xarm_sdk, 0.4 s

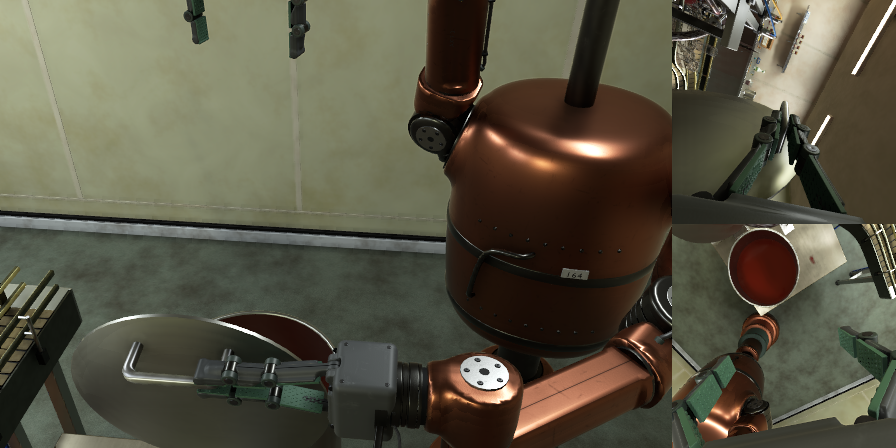R 384 -440 1769, 0 0 -100, 0 -100 0, 138. L 765 -281 1567, 29 -96 0, 13 4 99, 11. Camera 1115 -2 2063, -76 -32 -57, -38 92 0
right.set_servo_cartesian([384.0, -439.6, 1768.6, 180.0, 0.0, 0.0])
right.set_gripper_position(850)
left.set_servo_cartesian([765.2, -281.2, 1567.1, 90.2, 7.9, 16.7])
left.set_gripper_position(69)

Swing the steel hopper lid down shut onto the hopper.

right.set_servo_cartesian([384.3, -439.4, 1768.6, 180.0, 0.0, 0.0])
left.set_servo_cartesian([721.1, -294.2, 1574.5, 90.1, -2.0, 16.5])
left.set_gripper_position(0)
